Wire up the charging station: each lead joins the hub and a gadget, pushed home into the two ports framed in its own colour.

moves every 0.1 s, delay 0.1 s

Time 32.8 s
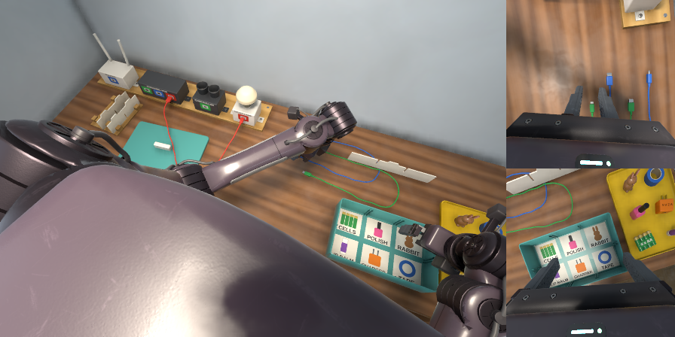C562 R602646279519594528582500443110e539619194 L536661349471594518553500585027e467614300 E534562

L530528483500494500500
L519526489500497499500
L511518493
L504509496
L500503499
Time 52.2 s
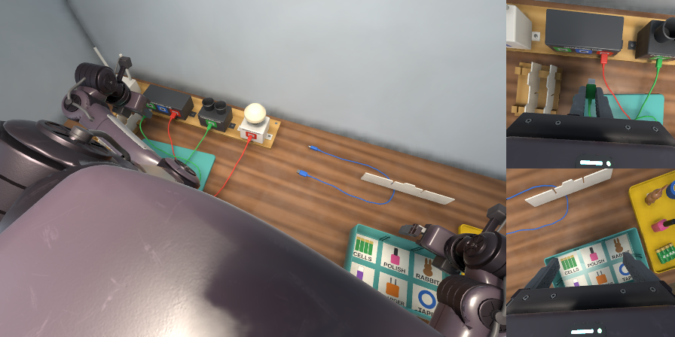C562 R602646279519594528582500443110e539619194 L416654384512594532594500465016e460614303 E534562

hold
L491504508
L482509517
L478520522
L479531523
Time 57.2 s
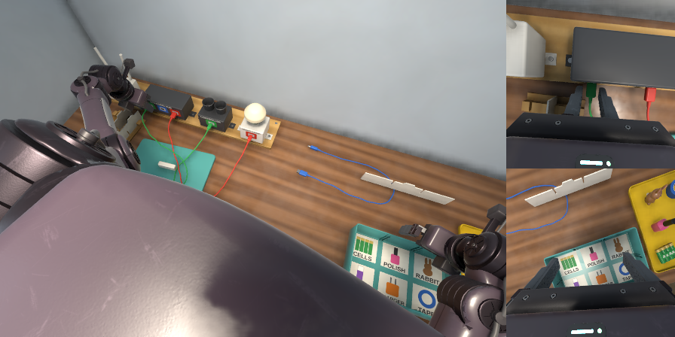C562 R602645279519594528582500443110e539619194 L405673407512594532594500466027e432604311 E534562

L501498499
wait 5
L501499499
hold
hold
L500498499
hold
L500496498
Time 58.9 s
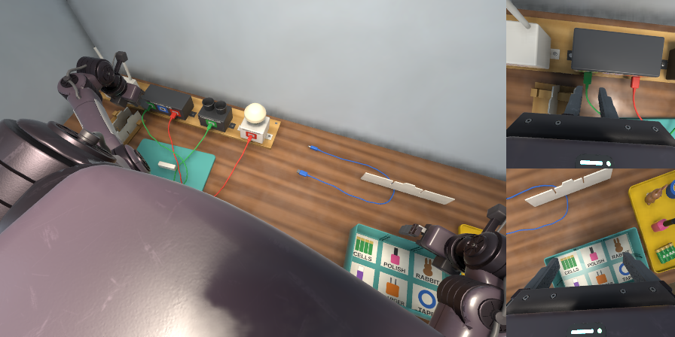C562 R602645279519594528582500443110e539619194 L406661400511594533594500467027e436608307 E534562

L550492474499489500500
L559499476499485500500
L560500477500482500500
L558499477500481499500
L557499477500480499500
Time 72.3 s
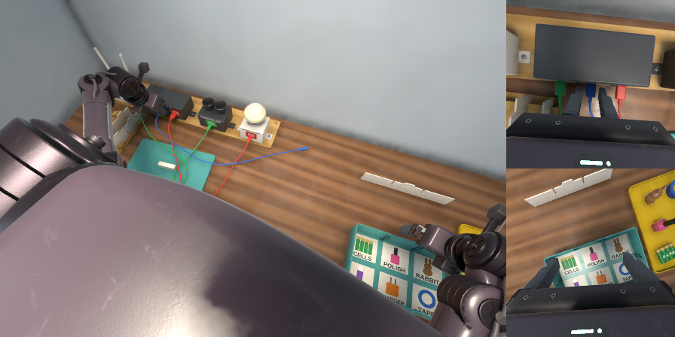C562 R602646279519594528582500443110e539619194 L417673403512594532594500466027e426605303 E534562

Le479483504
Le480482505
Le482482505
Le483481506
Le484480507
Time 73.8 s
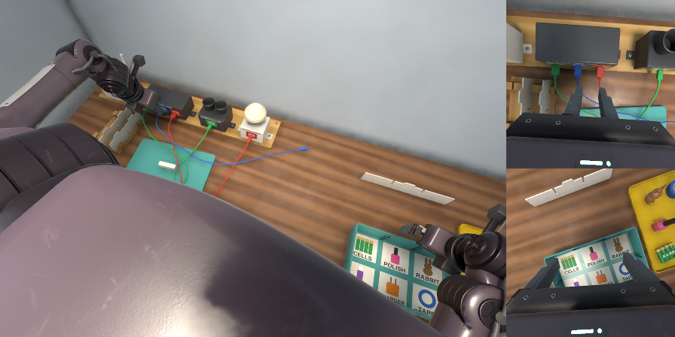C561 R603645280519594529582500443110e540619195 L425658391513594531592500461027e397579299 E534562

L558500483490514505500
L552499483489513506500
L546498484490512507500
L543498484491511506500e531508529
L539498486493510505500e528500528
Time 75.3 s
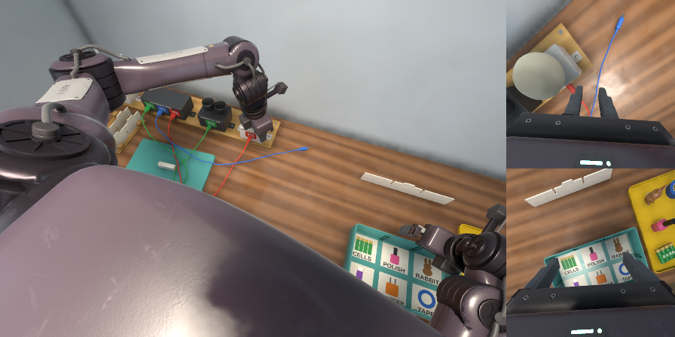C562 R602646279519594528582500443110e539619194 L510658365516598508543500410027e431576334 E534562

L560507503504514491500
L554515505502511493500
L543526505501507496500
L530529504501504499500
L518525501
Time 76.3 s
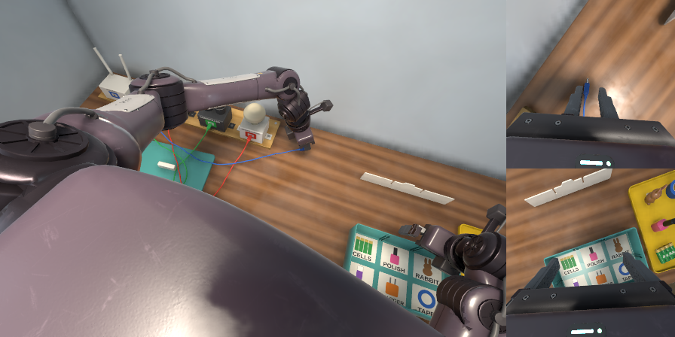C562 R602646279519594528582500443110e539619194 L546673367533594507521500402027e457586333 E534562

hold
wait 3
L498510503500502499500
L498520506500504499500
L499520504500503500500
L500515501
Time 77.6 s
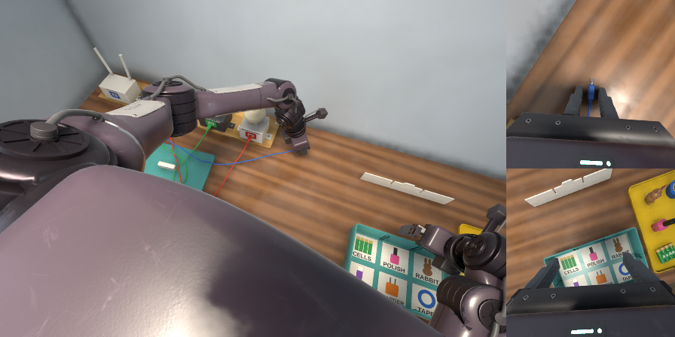C562 R602646279519594528582500443110e539619194 L546684370534594506517500401027e462589332 E534562

L499501499500500500473
hold
hold
hold
hold
hold
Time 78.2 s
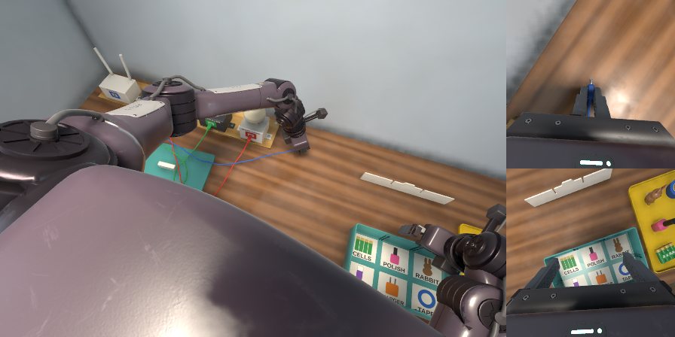C562 R602646279519594528582500443110e539619194 L546684370534594506517500401010e462589332 E534562

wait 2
L499486499
L498470498
L493455495500498500500
L485448490500496500500
L473453485500493500500
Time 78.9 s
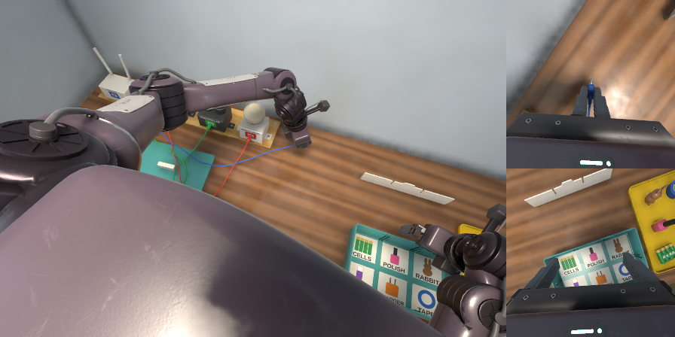C562 R602646279519594528582500443110e538619194 L543669368534594507519500402010e451585334 E534562

L461464481500489500500
L451475480500487500500
L446483482499487500500
L443490487499487500500e450477488
L441493495500486500500
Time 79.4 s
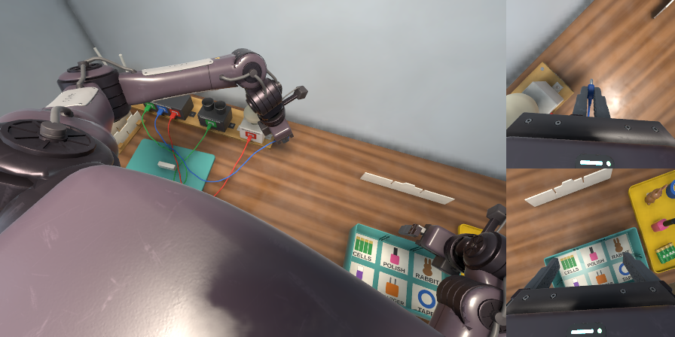C562 R602646279519594528582500443110e539619194 L522654360532594514538500407010e428579331 E534562

L442495503500486500500
L443497509499487500500
L443499513499487500500
L443499515500487500500
L443499515500487500500
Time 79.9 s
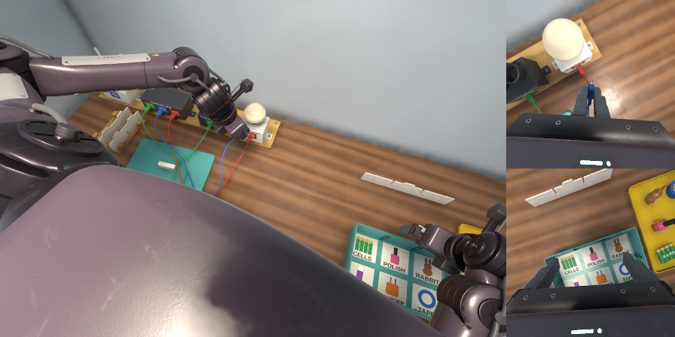C562 R602645279519594528582500443110e539619194 L490652363528594521560500420010e405562322 E534562

L444499515500486500500
L444499515500486501500
L443499516500487501500
L443498516501487500500
L443499515501486500500
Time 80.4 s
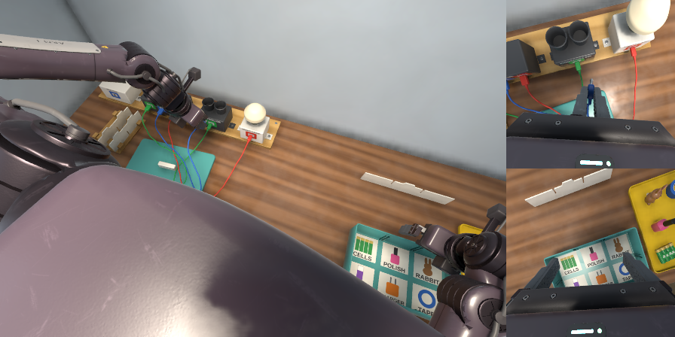C562 R602646279519594528582500443110e539619194 L455652373520594527580500440010e396540313 E534562

L444499515500486500500
L444498516500487500500
L444498516500489500500
L445499514500491500500
L452499512501494501500
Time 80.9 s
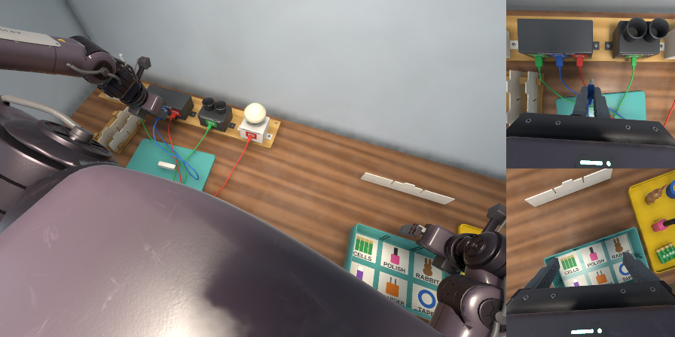C562 R602645279519594528582500443110e539619194 L427652382514594531592500460010e395534310 E534562

L461498510501497501500
L477498505
hold
hold
hold
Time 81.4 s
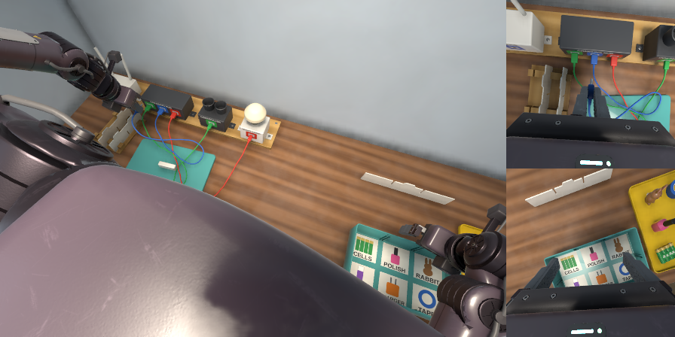C562 R602645279519594528582500443110e540619194 L410651387512594533594500465010e395533309 E534562

hold
L500499499
B499503500
B497512500
B494524500
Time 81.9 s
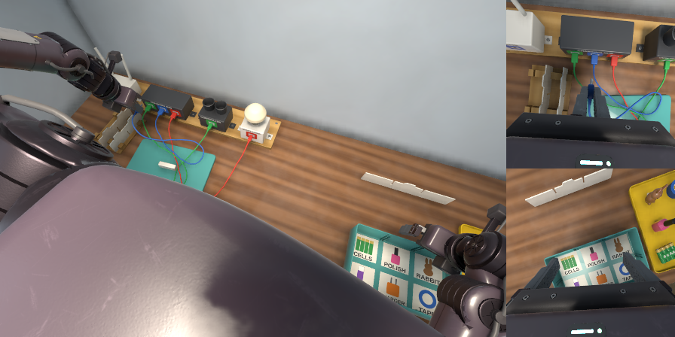C562 R602646279519594528582500443110e539619194 L410651387512594533594501465010e395533310 E534562

B491535501
B489543501
B488548501
L499500500500500499500 B489547500
B490543500
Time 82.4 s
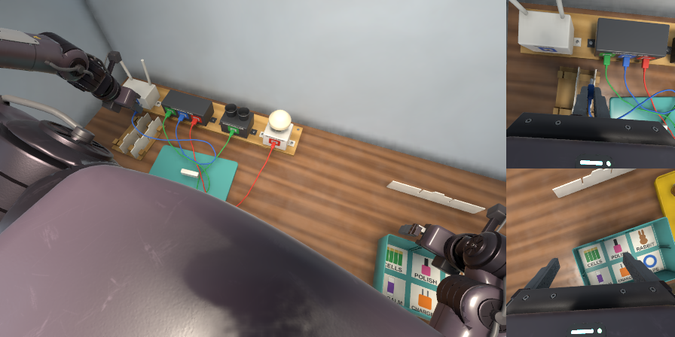C562 R602645279520594528582500443110e540619194 L410652387513594533594500465010e396533309 E534562

B491535500
L504496497500500501500 B493525501
B496513501
hold
hold
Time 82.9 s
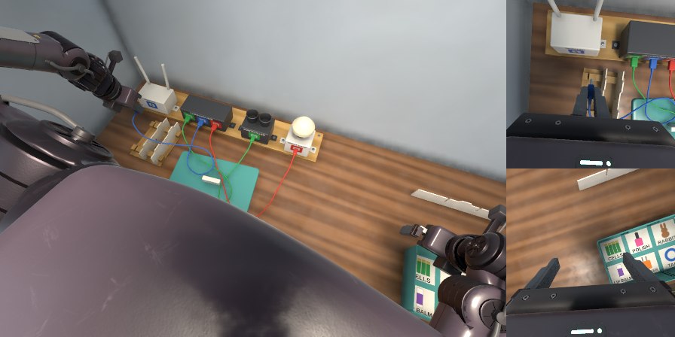C562 R604645279520594528582500443110e541619194 L412652386512594532594500465010e397532309 E534562

hold
hold
hold
hold
hold
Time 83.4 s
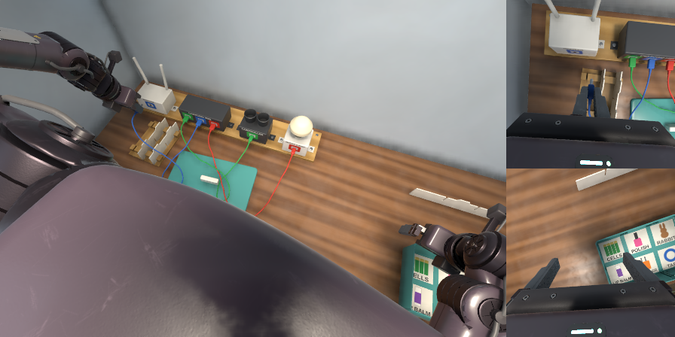C562 R602645279519594528582500443110e540619194 L410652387512594532594500465010e395533310 E534562

hold
hold
hold
hold
L491502508
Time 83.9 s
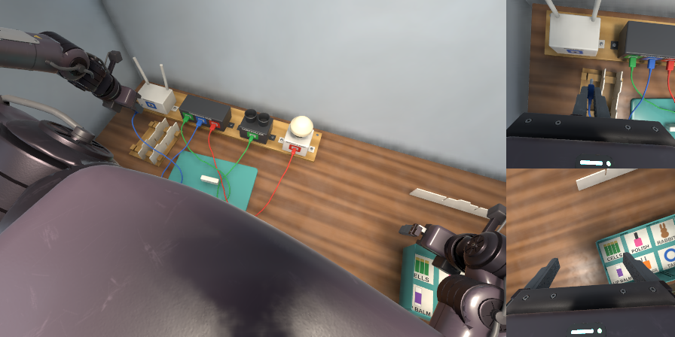C562 R602646279519594528582500443110e539619194 L410651387512594532594500465010e395533310 E534562

L483508517
L482524519
L485538517
L493539515
L500532513
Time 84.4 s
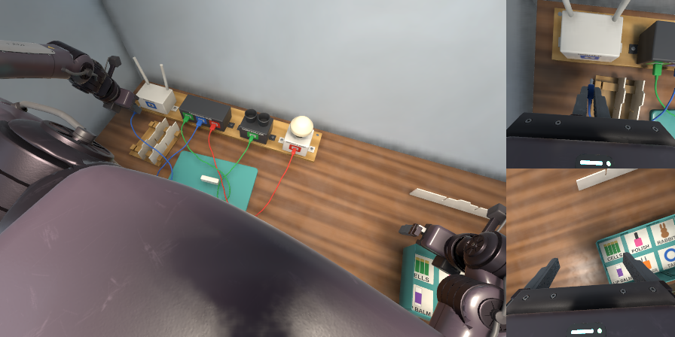C562 R602645279519594528582500443110e540619194 L403664396512594532594499465010e397546314 E534562

L504521511
L505511509
L503505507
L502503505
L502501502
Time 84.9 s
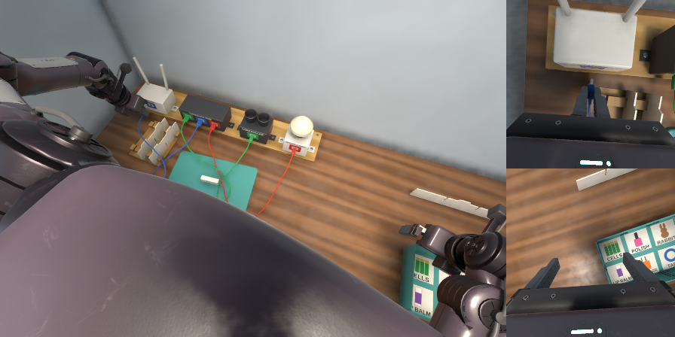C562 R602646279519594528582500443110e539619194 L404674402512594532594500465010e403562319 E534562

L501499500
hold
hold
hold
hold
hold
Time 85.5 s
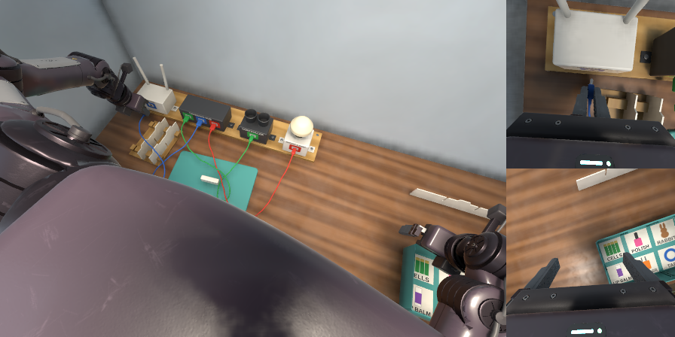C562 R602646279519594528582500443110e539619194 L404674402512594532594500465010e403562319 E534562

L501498498
hold
hold
hold
hold
L501499503
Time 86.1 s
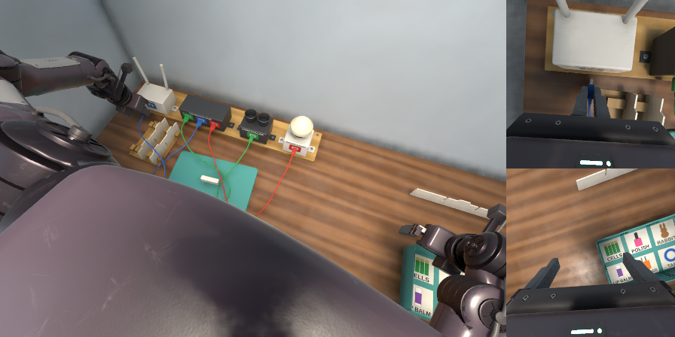C562 R602645279519594528582500443110e539619194 L405674402512594532594500465010e403562319 E534562

L502499507501500500500
L502499506
L502498504
L502498503
L502498503
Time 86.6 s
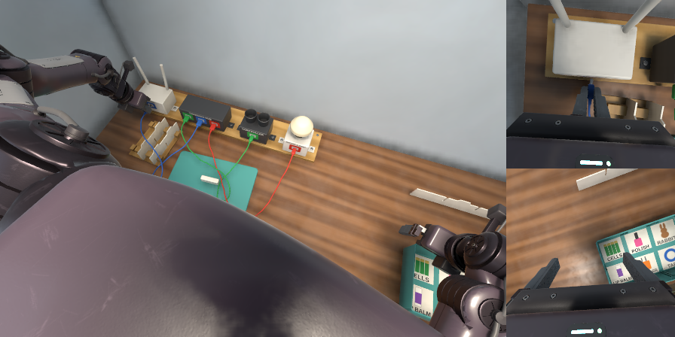C562 R602646279519594528582500443110e539619194 L405674406512594533594500465010e405565320 E534562

L503499505
L504499508
L505499511
L505499514
L504499512
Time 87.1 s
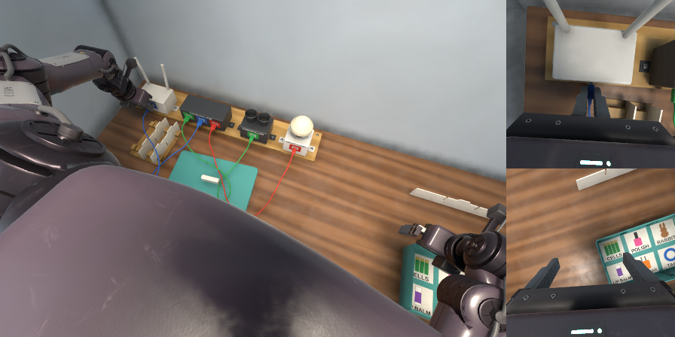C561 R602645280519594529582500443110e539619195 L406674408512594531594500465010e409567324 E534562

hold
hold
hold
L501499504
L500499500
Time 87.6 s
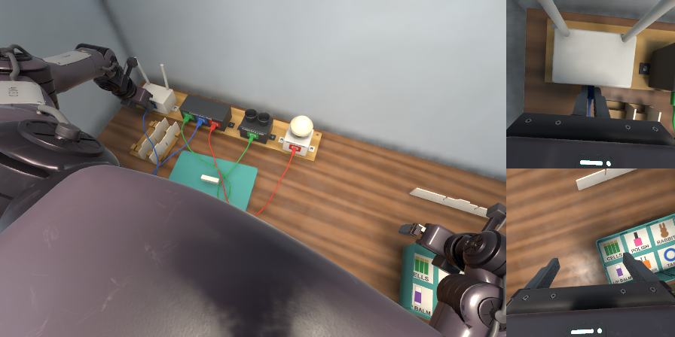C561 R602645280519594528582500443110e540619195 L406674409512594531594500465010e409568324 E534562

L500499498
L500499497
hold
hold
hold
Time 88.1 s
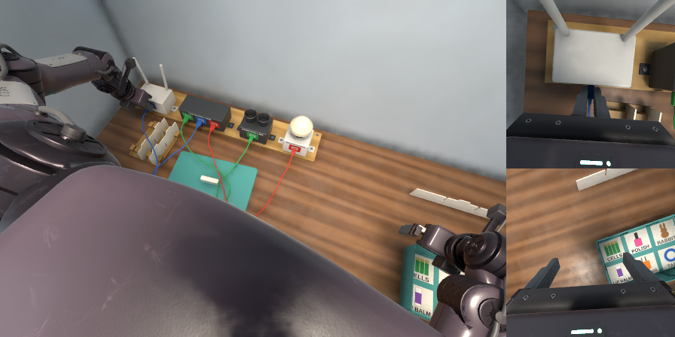C562 R602646279519594528582500443110e539619194 L406674408512594533594500465010e407566322 E534562

hold
L500499497
L499499496
hold
hold
L499499495499500500517
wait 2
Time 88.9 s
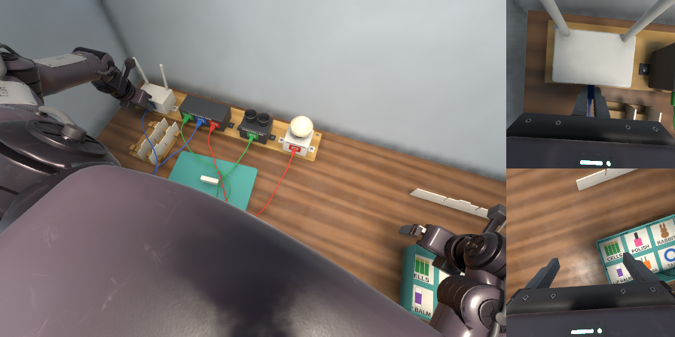C562 R602646279519594528582500443110e539619194 L406674408512593533594500465010e407566321 E534562

hold
hold
hold
hold
hold
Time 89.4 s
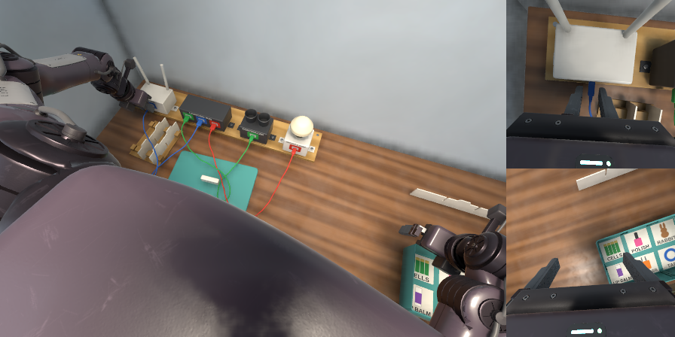C562 R602645279519594528582500443110e539619194 L406674407512594533594500465027e407566321 E534562

hold
hold
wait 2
L501498500
hold
hold
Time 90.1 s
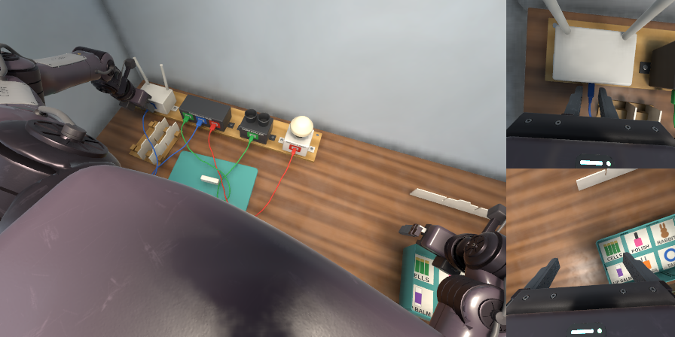C562 R602645279519594528582500443110e539619194 L406674407512594533594500465027e407566321 E534562

hold
L499486493
L496473487
L490465476
L488463464
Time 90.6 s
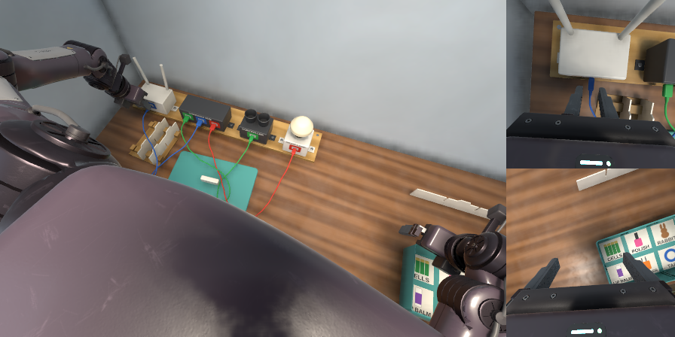C562 R602646279519594528582500443110e539619194 L405666404512594533594500465027e403560319 E534562

L487463458
L487466457500500500500e491445479
L488472463
L490478472
L495488484
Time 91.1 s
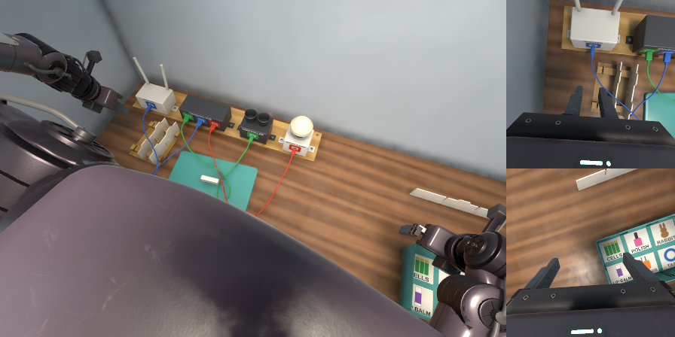C562 R602646279519594528582500443110e539619195 L397649384511594533594501466027e395530308 E534562

L499496494
hold
hold
hold
hold
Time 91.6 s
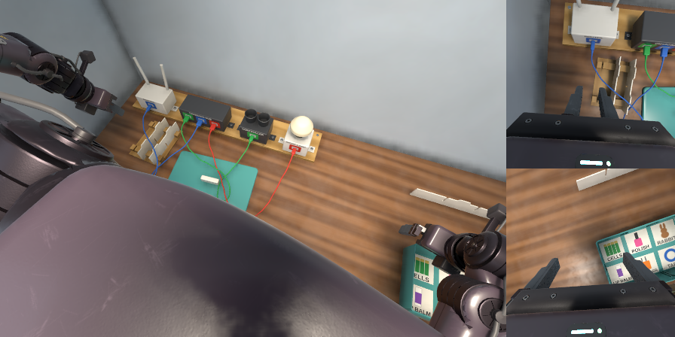C562 R602646279519594528582500443110e540619194 L397647381512594533594500466027e395525306 E534562

hold
hold
hold
L500499499
hold
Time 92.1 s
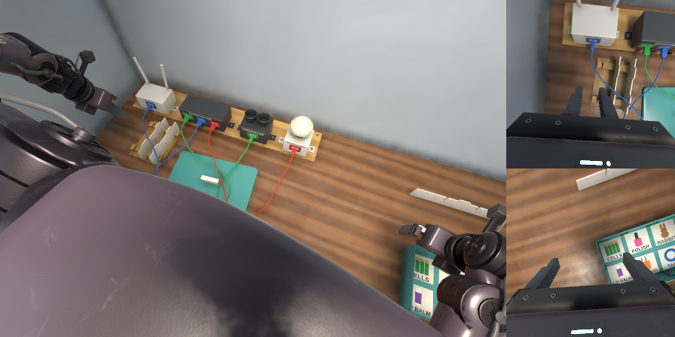C562 R602646279519594528582500443110e539619194 L397647381512594533594500465027e395525306 E534562

hold
hold
hold
hold
hold
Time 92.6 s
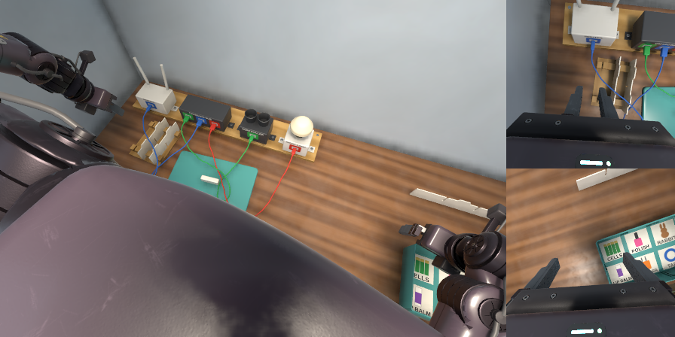C562 R602646279519594528582500443110e539619194 L397647381512594533594500465027e395525306 E534562

done
